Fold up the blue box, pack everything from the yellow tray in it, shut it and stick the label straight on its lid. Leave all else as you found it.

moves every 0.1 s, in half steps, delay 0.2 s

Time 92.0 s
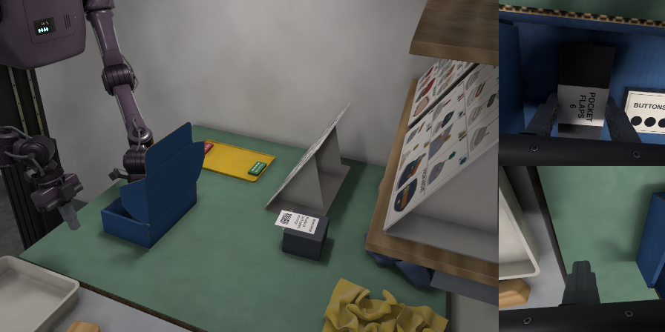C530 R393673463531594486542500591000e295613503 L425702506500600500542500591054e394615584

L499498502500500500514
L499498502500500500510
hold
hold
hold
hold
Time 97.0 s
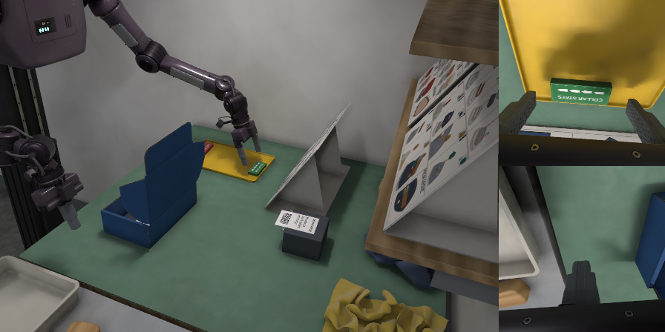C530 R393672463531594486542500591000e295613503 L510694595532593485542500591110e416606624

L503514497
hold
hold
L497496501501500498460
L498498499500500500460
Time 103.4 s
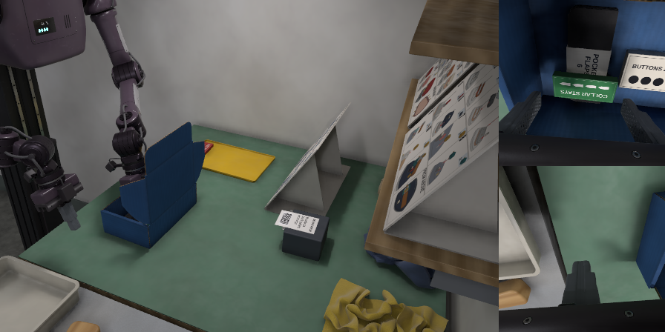C530 R393673463531594486542500591000e295613503 L431683505521595478545511588097e393618604

L534490602503500497513
L536500607504498495500
L536500607504496495500e480496559
L534500606506496496500e484492556
L535500604506496496500e482490549
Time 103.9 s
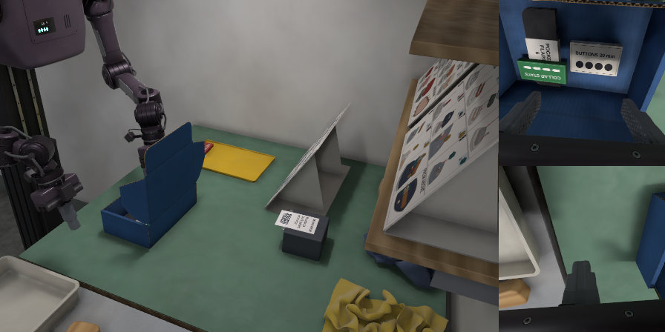C530 R393673463531594486542500591000e295613503 L441676532519595477545512589097e384619620

L536500602506494494500e479490546
L535502604508494494500e479490544
L530504607508494496500e484486543
L524508607508494496500e484482547
L517512607508494494500
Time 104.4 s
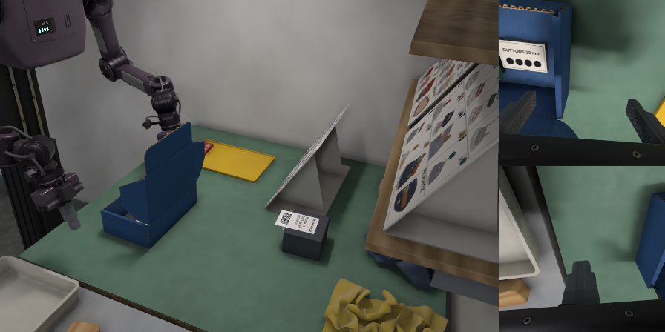C530 R393673463531594486542500591000e295613503 L451677561525596484541504591110e378616633

L510516609508494496500
L506520608507496498500
L505522605507496498500
L505520607506496500500
L503520606506496502500
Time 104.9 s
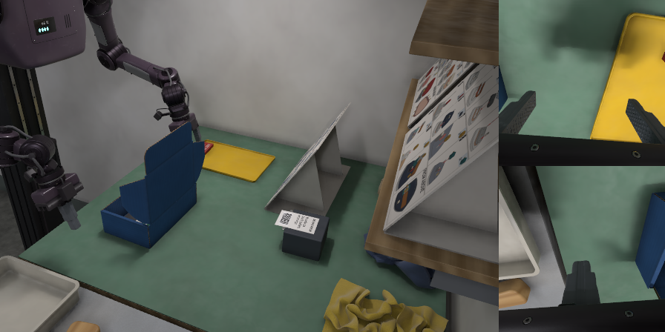C530 R393673463531594486542500591000e295613503 L454681588528596491537498593110e373609648

L503522606506496502500
L504520602503496503500e497474535
L503520598499498504500
L503516585496498505500
L501510561494500504500
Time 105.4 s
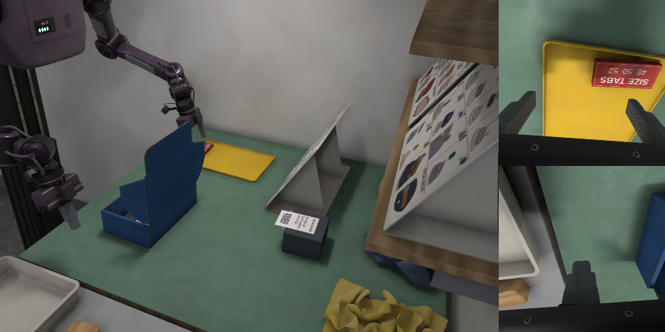C530 R393673463531594486542500591000e295613503 L456687617526596496534495594110e370602657

L499506535494502504500
L499502515
L499498502
hold
hold
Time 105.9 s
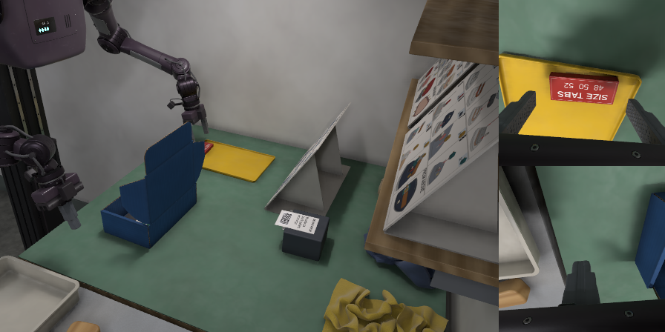C530 R393673463531594486542500591000e295613503 L457690629523597492535500594110e371600659

hold
hold
L497498497
hold
hold
hold
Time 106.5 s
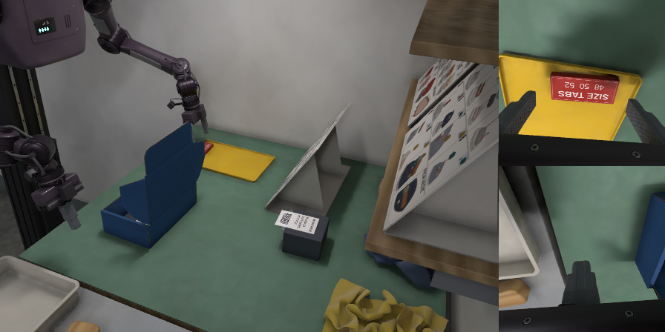C530 R393673463531594486542500591000e295613503 L456690629523597492534500594110e371600659

L504528499500498500500
L511554499
L511552499
L507534498
L501516498
hold
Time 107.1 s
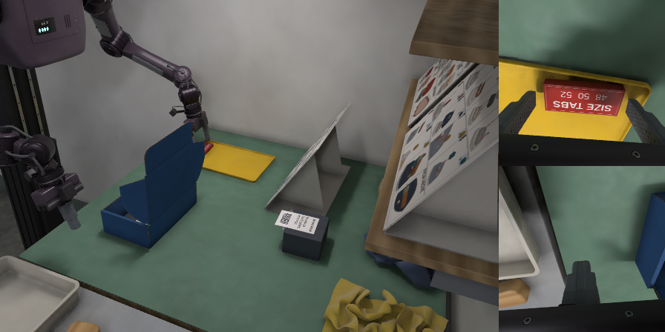C530 R393673463531594486542500591000e295613503 L459700628522597492534500594110e375603655

hold
L498498499500498500460
L498498499500498500460
L498498499501500498460
hold
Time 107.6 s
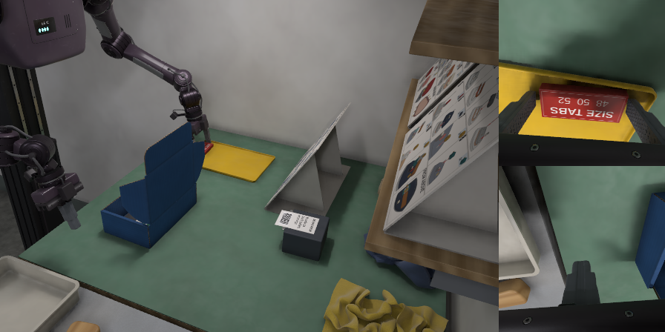C530 R393672463531594486542500591000e295613503 L459701628522597492533500594110e375604655

L498498499500500500500
L498498499500500500460
L496492499500500500490
L487456496504500499490
L480422485508500496490
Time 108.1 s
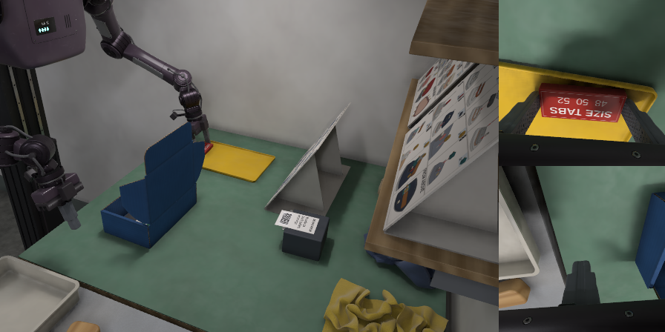C530 R393673463531594486542500591000e295613503 L459700628523597492533500594097e375603655

L481428449508502494500
L486454415506506496500
L492470396503506497500
L495476393499508497500
L494478392496508499500
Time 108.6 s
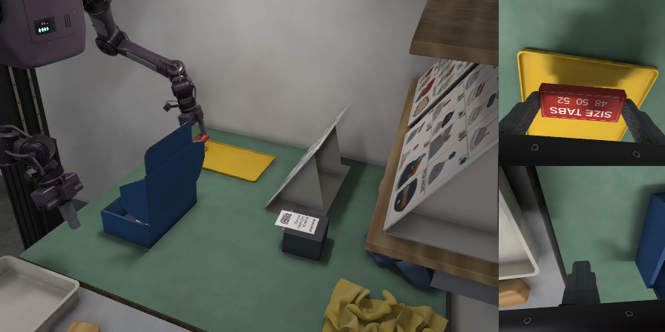C530 R393672463531594486542500591000e295613503 L455686615526597497535493593097e371603655

L491480394494508498500
L491478394494506498500
L491478394492504499500
L492478392491502501500
L487480392491502501500
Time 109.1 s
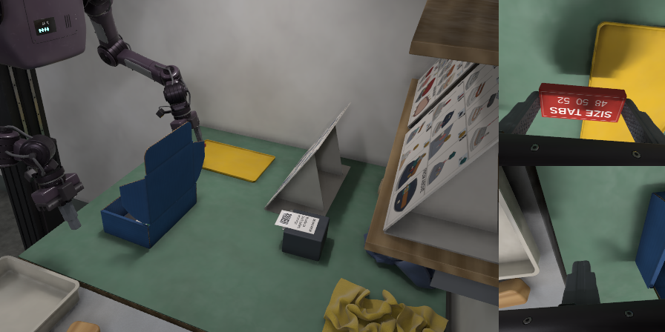C530 R393672463531594486542500591000e295613503 L454680585527596492541496591097e375611644

L478484394491504503500
L466488398490504505500
L457492401492502506500
L452494402492502506500
L450496403492502506500
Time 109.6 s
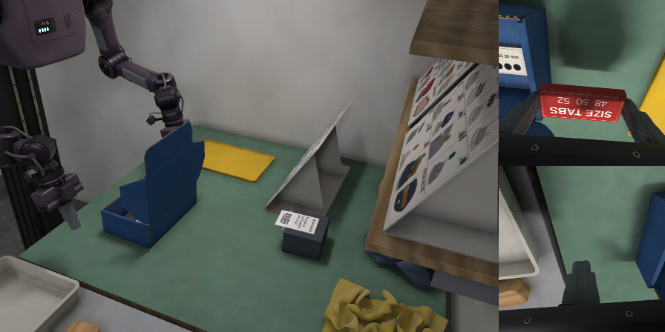C530 R393673463531594486542500591000e295613503 L447676553523596482543506590097e378617630

L451498406494502506500
L455518413
L461544426501502503500
L478572459511498499500
L492588487516496495500
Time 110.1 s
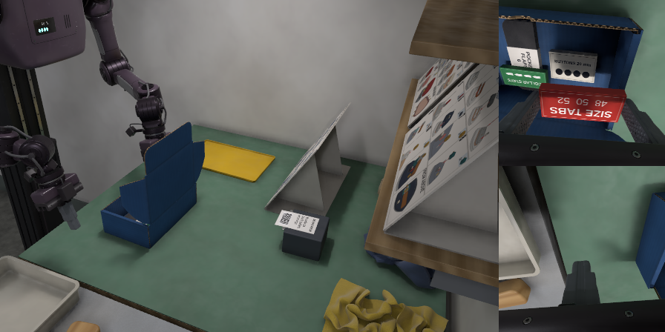C530 R393673463531594486542500591000e295613503 L434681528518596479544511589097e385619619

L499576504513496494500e549492480
L500550506508498496500
L500524506
hold
hold
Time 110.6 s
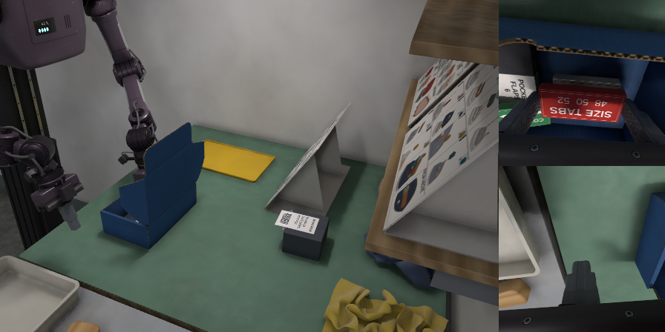C530 R393673463531594486542500591000e295613503 L434697526522597490542500591097e395618614

hold
hold
hold
hold
hold
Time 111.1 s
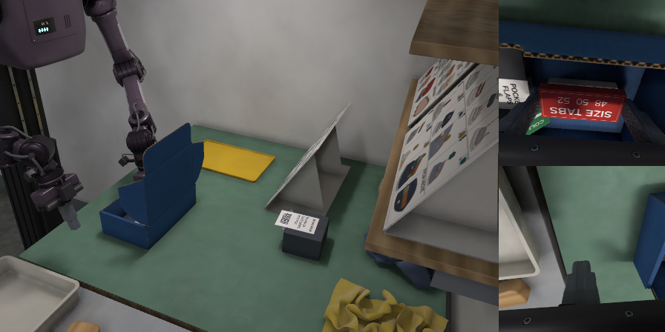C530 R393673463531594486542500591000e295613503 L434697526522597490542500591097e395618614

hold
L499492502
L499484502
L499480502
L497482503
